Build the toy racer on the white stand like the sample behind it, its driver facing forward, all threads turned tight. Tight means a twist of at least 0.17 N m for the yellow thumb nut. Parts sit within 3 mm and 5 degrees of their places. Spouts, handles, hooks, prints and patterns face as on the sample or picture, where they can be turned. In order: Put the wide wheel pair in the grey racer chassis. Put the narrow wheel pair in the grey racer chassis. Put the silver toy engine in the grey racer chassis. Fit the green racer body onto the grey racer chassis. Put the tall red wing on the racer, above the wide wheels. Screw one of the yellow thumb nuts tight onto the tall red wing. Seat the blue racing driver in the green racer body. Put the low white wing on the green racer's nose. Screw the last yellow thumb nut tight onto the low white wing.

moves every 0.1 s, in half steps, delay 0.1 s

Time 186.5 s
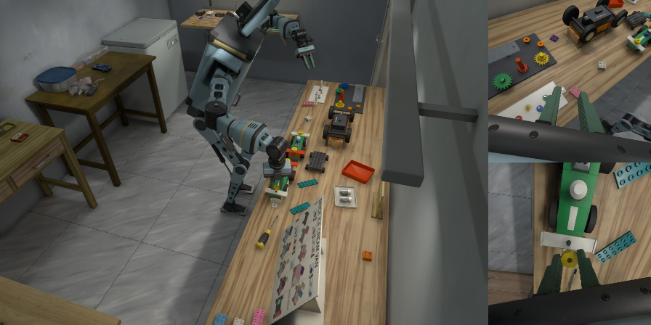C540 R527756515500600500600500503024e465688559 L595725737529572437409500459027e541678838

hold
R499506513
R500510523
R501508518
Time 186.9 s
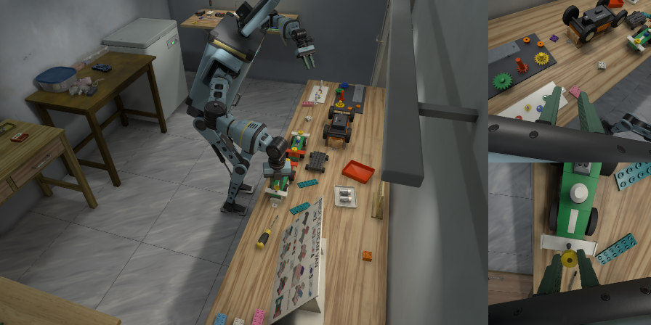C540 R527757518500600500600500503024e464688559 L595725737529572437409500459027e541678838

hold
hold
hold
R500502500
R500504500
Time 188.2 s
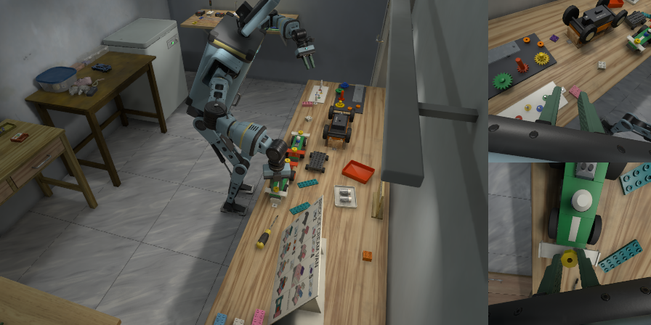C540 R526761518500600501600500503024e464689559 L595725737529572437409500459027e541678838

hold
hold
hold
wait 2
R500500500499538498500
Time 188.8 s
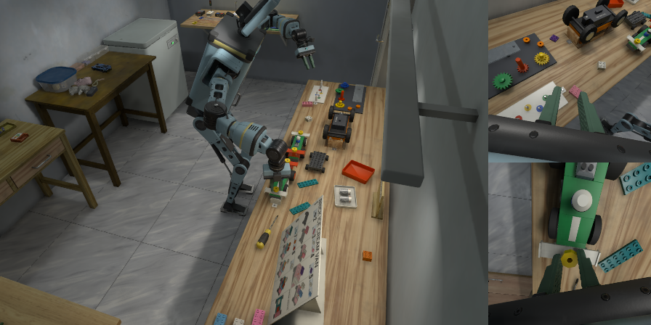C540 R526761518500600501600500503024e464689559 L595725737529572437409500459027e541678838

R500500500499578498500
R500502500500598500500
R500502500500604500500
R500502500500608500500
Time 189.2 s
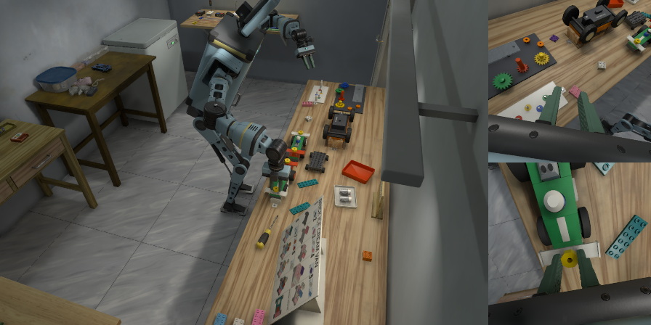C540 R526761518500600500586500449024e464689559 L595725737529572437409500459027e541678838

R500502500500610500500
R500502500500610500500
R500502500500610500500
R500502500500608500500
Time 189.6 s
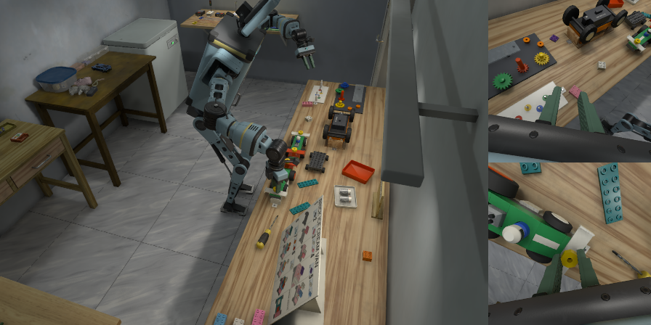C540 R527761518500600500522500402024e464689559 L595725737529572437409500459027e541678838

R500502500500610500500
R498502501502610499500
R498502501502608499500
R501502502500608500500
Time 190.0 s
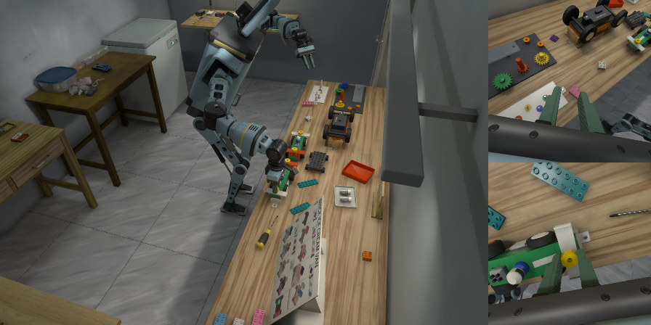C540 R527761518500600500444500417024e464689559 L595725737529572437409500459027e541678838

R501502502502610499500
R501502502502610499500
R501502502502608499500
R501502502502608499500
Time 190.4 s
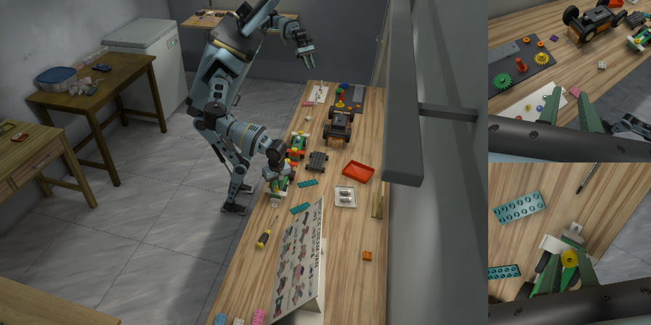C540 R526761517500600500401500483024e464689559 L595725737529572437409500459027e541678838

R501502502502610499500
R501502502502610499500
R501502502502608499500
R502502501501608498500
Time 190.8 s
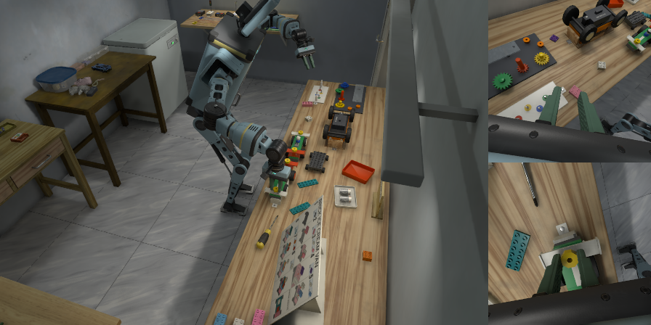C540 R526761518500600500420500560024e464690559 L595725737529572437409500459027e541678838

R502502501501610498500e501494498
R502502501501610498500
R502502501501604498500
R502502501502582499500
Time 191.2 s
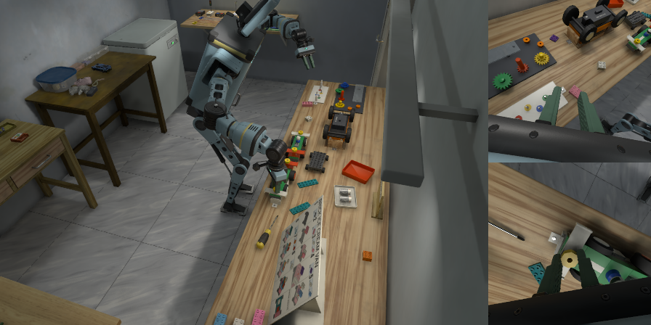C540 R526761518500600500488500599024e464689559 L595725737529572437409500459027e541678838

R502502501500554500510
R502502501500526500508
R500500500
hold
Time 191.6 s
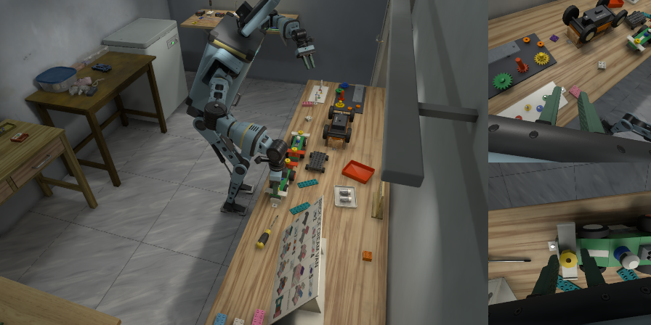C540 R527761518499600500522500597032e464689559 L595725737529572437409500459027e541678838

R499498498499494498500
R499500498500464500500
R500500500500428500500
R500500500500408500500
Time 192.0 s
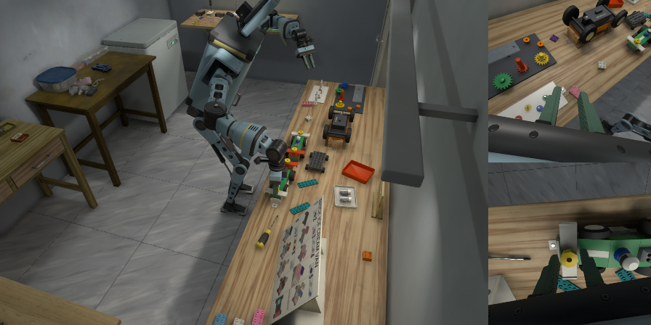C540 R527761518500600500504500600032e464689559 L595725737529572437409500459027e541678838

R500500500500398500500
R500500500498396501500
R500500500498396501500
R500500500500394500500
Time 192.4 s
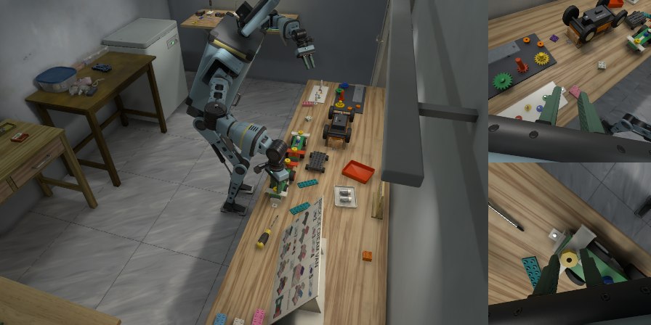C540 R527761518500600500435500576032e464689559 L595725737529572437409500459027e541678838

R500500500500394500500
R500500500500394500500
R500500500498394501500
R500500500498396501500
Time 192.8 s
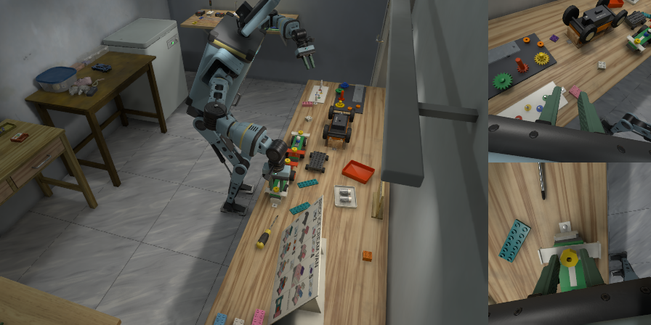C540 R526761518500600500400500507032e464690559 L595725737529572437409500459027e541678838

R500500500500396500500
R500500500500394500500
R500500500500394500500
R500500500500394500500
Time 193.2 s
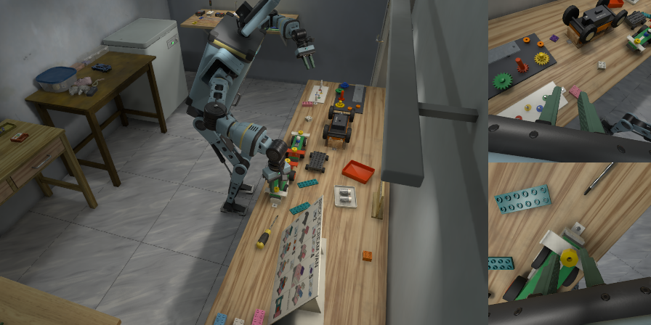C540 R527761518500600500425500434032e464690559 L595725737529572437409500459027e541678838

R500500500500396500500
R500500500500396500500e498494501
R500500500500394500500
R502500499499394498500
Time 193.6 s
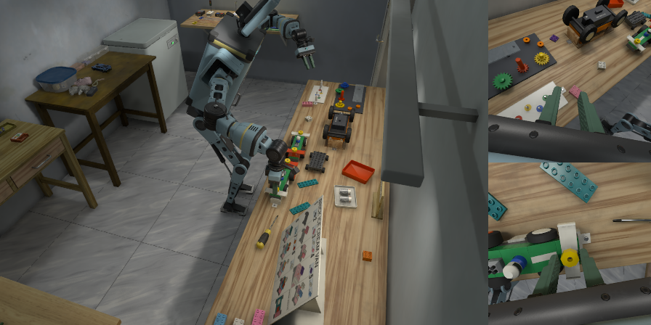C540 R526761518500600500493500400032e464689559 L595724737529572437409500459027e541678838

R500502500500394500500
R500500500498394501500
R500500500498396501500
R500500500500396500500
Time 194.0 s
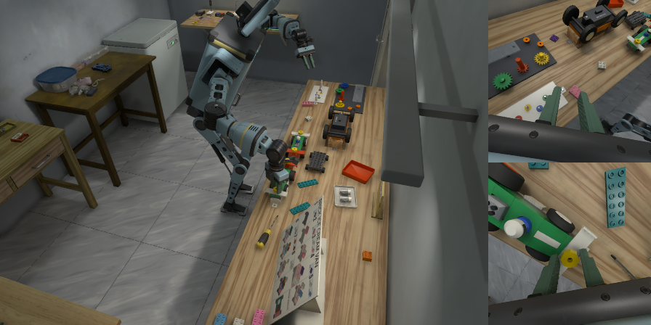C540 R527761518500600500565500424032e464689559 L595725737529572437409500459027e541678838

R500500500500394500500
R500500500500394500500
R498500501498394501500
R500500500498394501500
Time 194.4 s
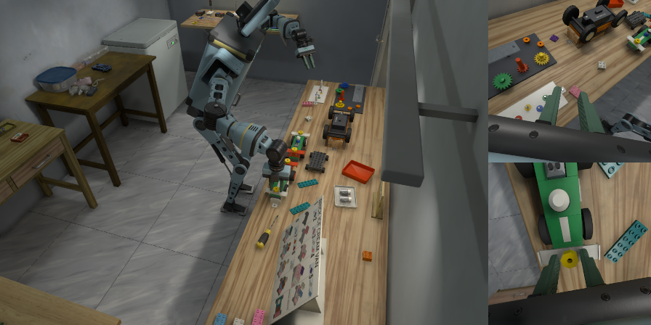C540 R526761518500600500600500503032e464689559 L595725737529572437409500459027e541678838

R500500500500400500500
R500500500500422500500
R500500500500448500500
R499500498500474500500
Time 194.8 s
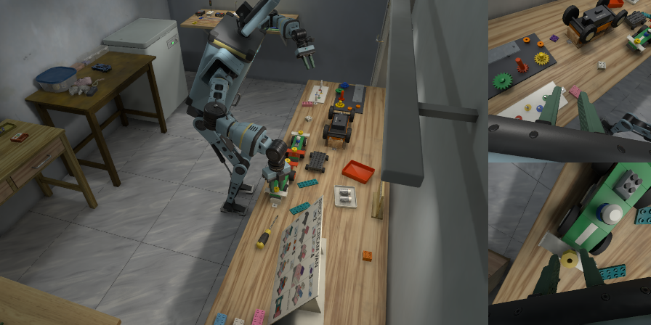C540 R527761518500600500584500555032e463689559 L595725737529572437409500459027e541678838

R500500500
hold
R500500500500500500482
hold
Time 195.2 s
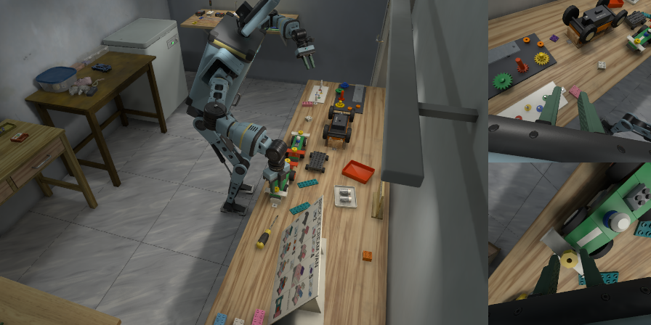C540 R527761518500600500580500560032e464690559 L595725737529572437409500459027e541678838

hold
hold
hold
hold
R500500500500538500500
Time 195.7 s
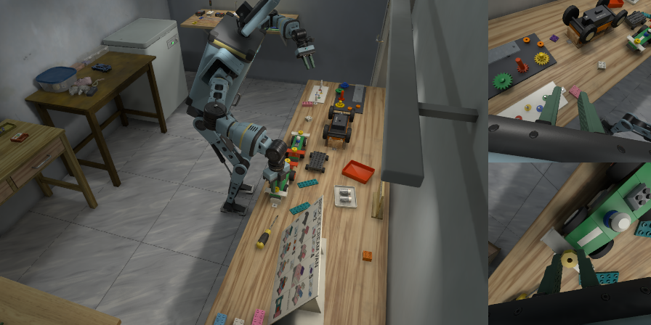C540 R526761518500600500580500561024e464690559 L595725737529572437409500459027e541678838

R500500500500576500500
R500500500500596500500
R500500500502600499500
R500500500502604499500
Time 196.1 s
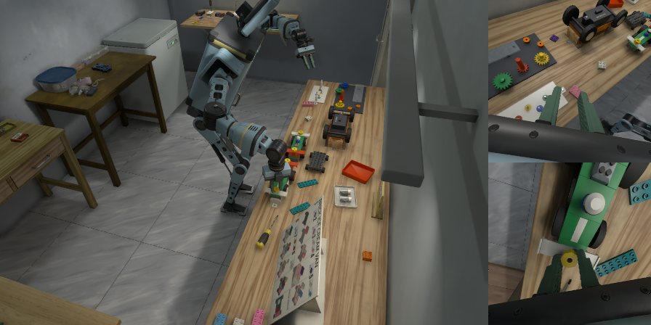C540 R527761518500600500600500490024e464690559 L595725737529572437409500459027e541678838

R500500500502606499500
R500500500502606499500
R500500500502606499500
R500500500502606499500
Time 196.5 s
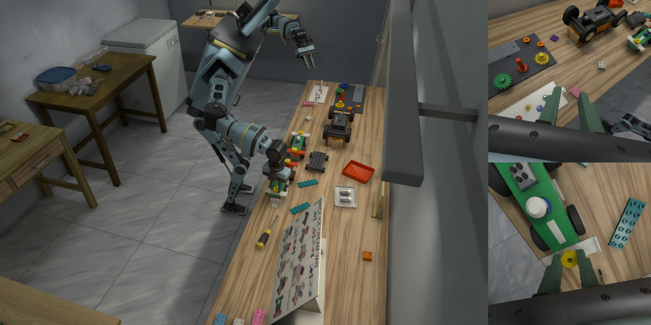C540 R527761518500600500571500429024e464690559 L595725737529572437409500459027e541678838

R498500501502604499500
R498500501500606500500
R500500500500606500500
R500500500502606499500
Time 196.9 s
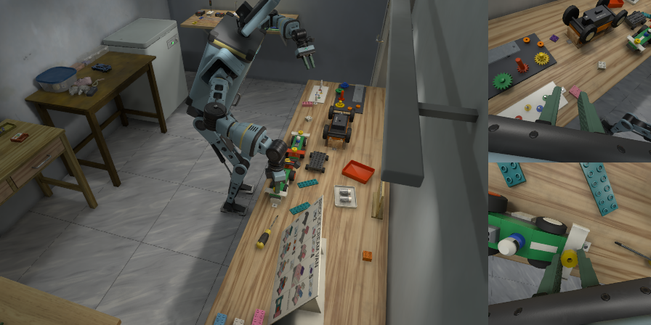C540 R527761518500600500491500400024e464690559 L595725737529572437409500459027e541678838

R500500500502606499500
R500500500502606499500
R501500502502604499500
R501500502502606499500
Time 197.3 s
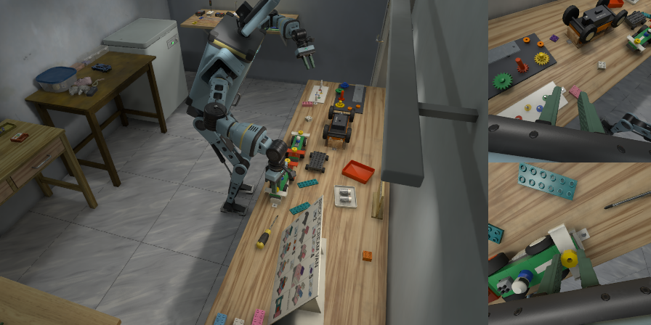C540 R526762518500600500429500429024e464690560 L595725737529572437409500459027e541678838

R501500502502606499500
R501500502502606499500
R501500502502606499500
R501500502501606498500
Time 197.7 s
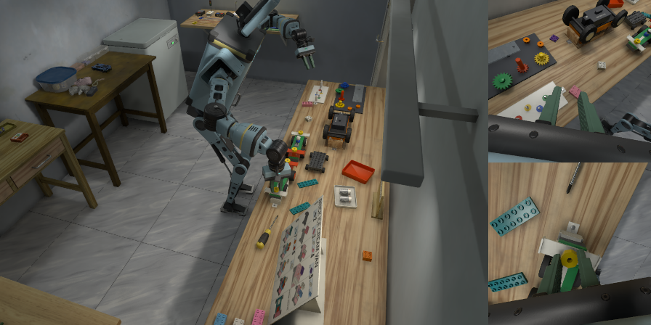C540 R526762518499600500400499500024e464691560 L595725737529572437409500459027e541678838

R501500502501606498500
R501500502502606499500
R501500502502606499500e500496500
R502500501502606499500
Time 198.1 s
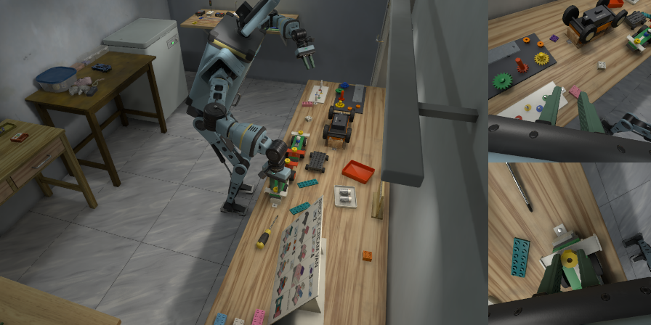C540 R526762518500600500430500571024e464690560 L595724737529572437409500459027e541678838

R502500501502604499500
R501500502500604500500
R501500502499602498500
R501500502499580498500
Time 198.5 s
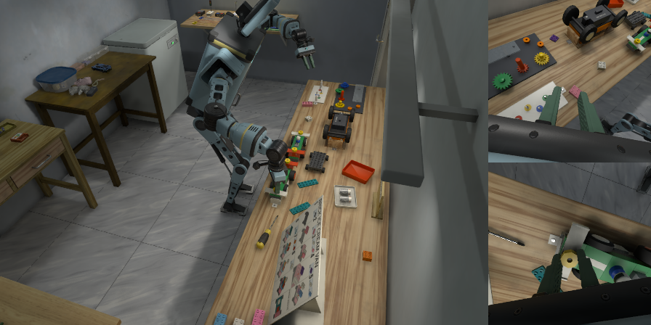C540 R526762518500600500499500600024e464690559 L595725737529572437409500459027e541678838

R500500500500552500510
R502500499500526500508
hold
R500500500
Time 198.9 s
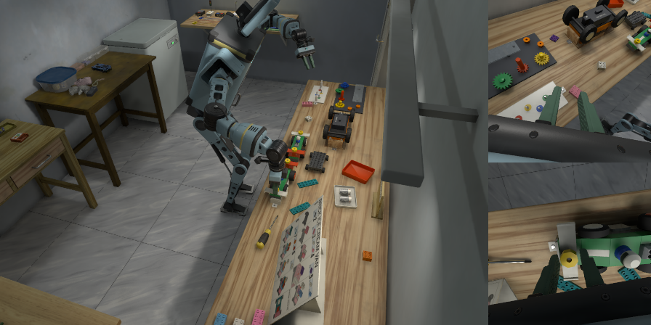C540 R527762518500600500523500597032e464690560 L595725737529572437409500459027e541678838

R498500501500492500500
R498500501500462500500
R500500500500428500500
R500500500500408500500
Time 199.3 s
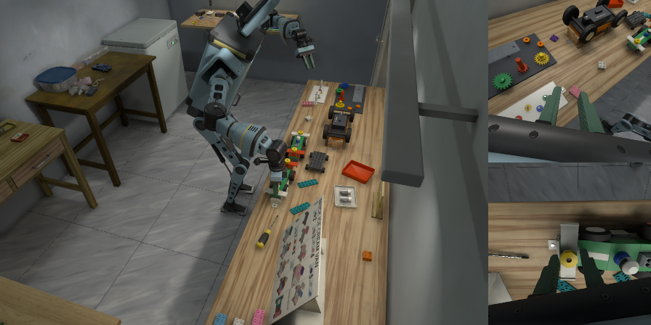C540 R526762518500600500496500600032e464690560 L595725737529572437409500459027e541678838

R500500500498398501500
R500500500498396501500
R499500498500394500500
R499500498500394500500
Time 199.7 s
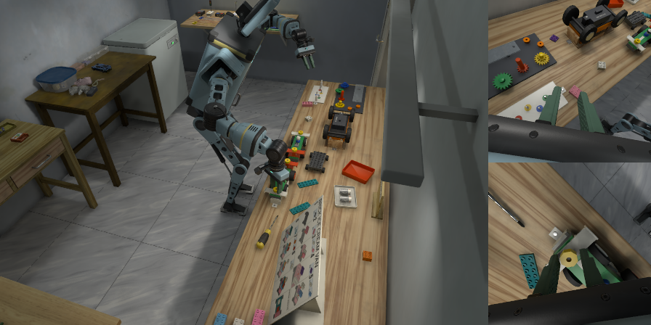C540 R526762518500600500427500569032e464691560 L595725737529572437409500459027e541678838

R500500500500396500500
R500500500498396501500
R500500500498394501500e501492498
R500500500500394500500
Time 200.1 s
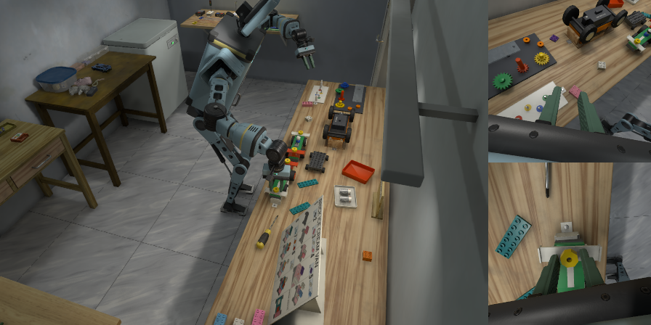C540 R526762518500600500400500498032e464690559 L595725737529572437409500459027e541678838

R502498499500394500500
R498500501500394500500
R500500500500394500500
R500500500500394500500
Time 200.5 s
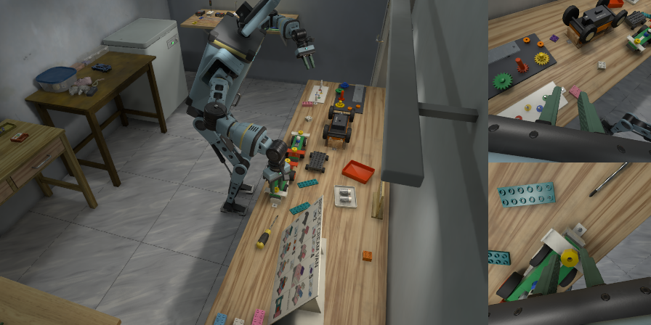C540 R526762518500600500431500428032e464690559 L595724737529572437409500459027e541678838

R500502500500394500500
R500500500498396499500
R500500500498396499500
R500500500500394500500
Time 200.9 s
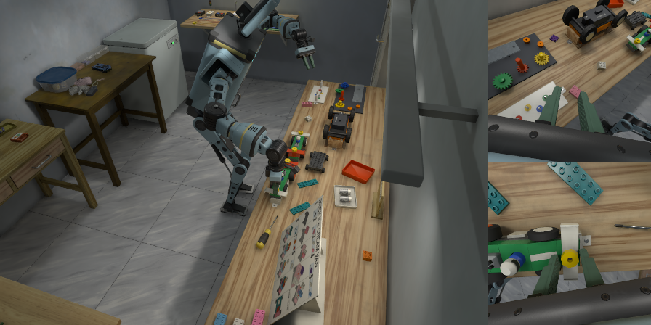C540 R526762518500600500502500400032e463690559 L595725737529572437409500459027e541678838

R500500500501394502500
R500500500500396500500
R500500500500394500500
R500500500498394501500
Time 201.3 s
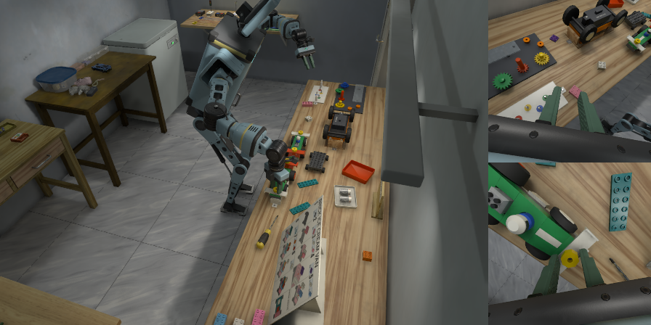C540 R526762518500600500572500431032e464690559 L595725737529572437409500459027e541678838

R500500500498394501500
R500500500500394500500
R500500500500394500500
R500500500500396500500
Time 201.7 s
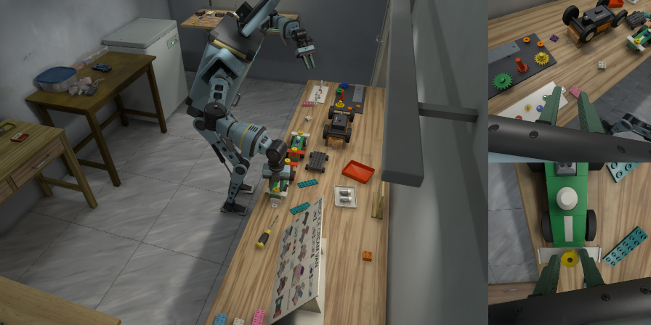C540 R526762518500600500599500512032e464690559 L595725737529572437409500459027e541678838

R500500500500398500500
R500500500500422500500
R500500500500448500500
R500500500500474500500
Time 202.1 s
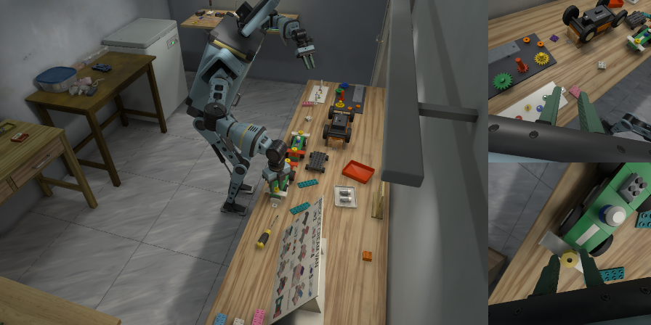C540 R526762518500600500582500557032e464690559 L595725737529572437409500459027e541678838

hold
hold
R500500500500500500482
hold
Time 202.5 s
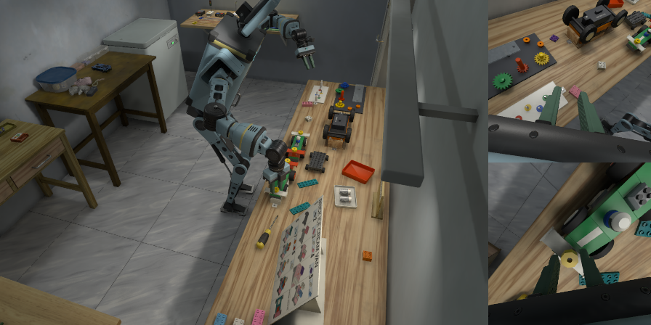C540 R526762518500600500580500560025e464690559 L595725737529572437409500459027e541678838

hold
hold
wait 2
R500500500500538500500
R500500500500576500500
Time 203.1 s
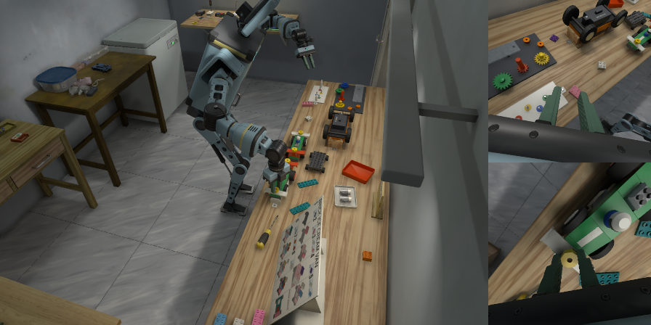C540 R526762518500600500586500552024e464690559 L595725737529572437409500459027e541678838

R500500500500596500500
R500500500500602500500
R500500500500604500500
R500500500502606499500e502494499
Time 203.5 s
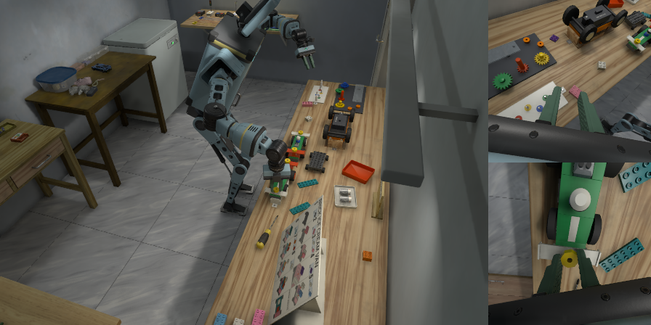C540 R526762518500600500598500481024e463691560 L595725737529572437409500459027e541678838

R500500500502606499500
R500500500500606500500
R500500500500606500500
R500500500500606500500
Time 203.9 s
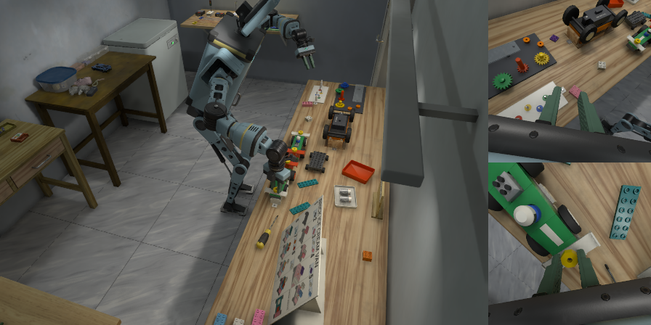C540 R527762518500600500556500417024e464690559 L595725737529572437409500459027e541678838

R500500500500606500500
R500500500502606499500
R500500500502606499500
R500500500500606500500
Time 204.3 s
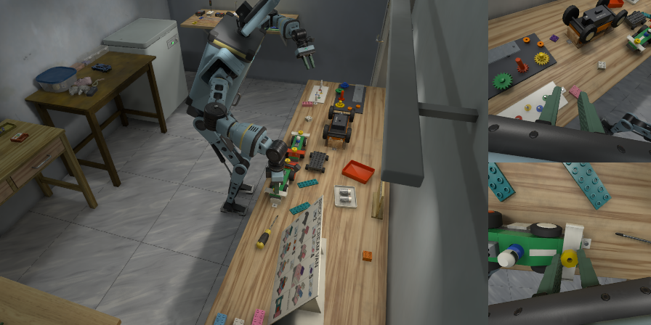C540 R527762518500600500480500402024e464690559 L595725737529572437409500459027e541678838

R500500500500604500500
R501500502502604499500
R501500502502606499500
R501500502502606499500
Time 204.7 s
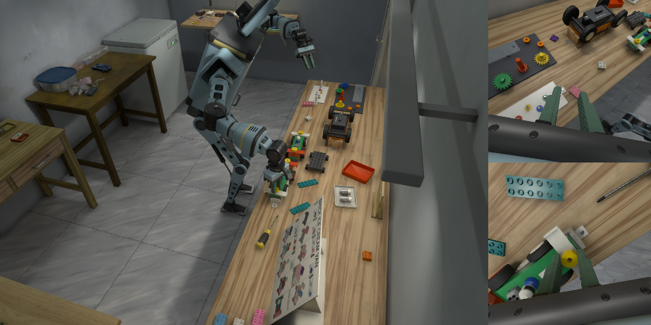C540 R526762518500600500417500445024e464690560 L595725737529572437409500459027e541678838

R501500502502606499500
R501500502502606499500
R501500502502606499500
R501500502501606498500
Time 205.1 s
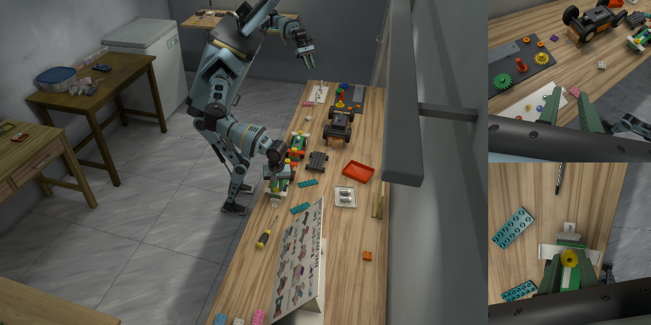C540 R526762518499600500402499520024e464691560 L595725737529572437409500459027e541678838

R501500502501606498500
R501502502502606499500
R502502501502604499500
R502500501502606499500
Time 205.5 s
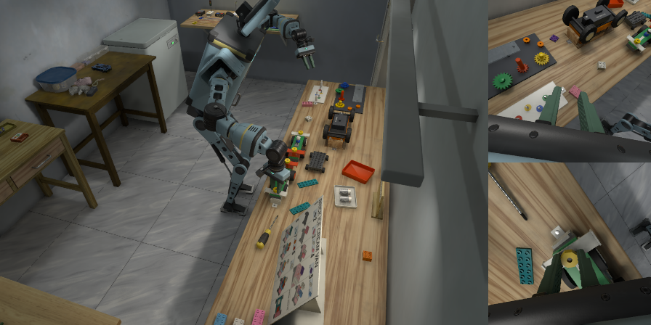C540 R526762518499600500444500583024e464691560 L595725737529572437409500459027e541678838

R502500501501606498500e501492498
R501500502499600498500
R501500502500578500500
R500502500500552500510
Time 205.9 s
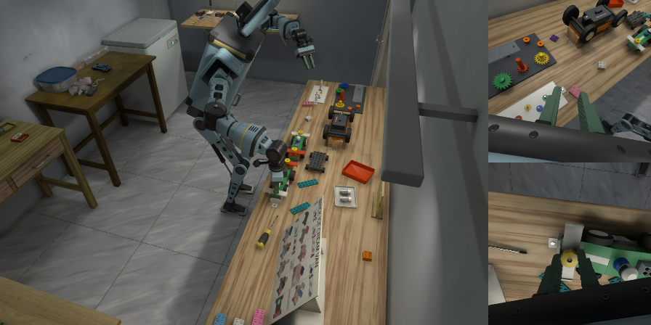C540 R526762518500600500511500599024e464690559 L595725737529572437409500459027e541678838

R500502500500526500508
R500500500500508500500
hold
R500500500500494500500
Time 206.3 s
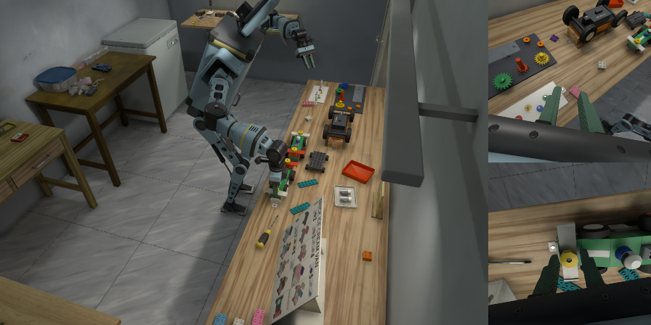C540 R527762518500600500523500597032e464690559 L595725737529572437409500459027e541678838

R500500500500462500500
R500500500500428500500
R500500500500406500500
R500500500500398500500
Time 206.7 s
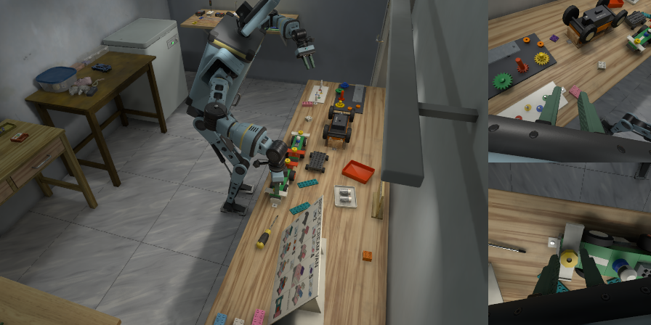C540 R527762518500600500478500597032e464690559 L595725737529572437409500459027e541678838

R500500500498396501500
R500500500498396499500
R500500500500396500500
R500500500500396500500
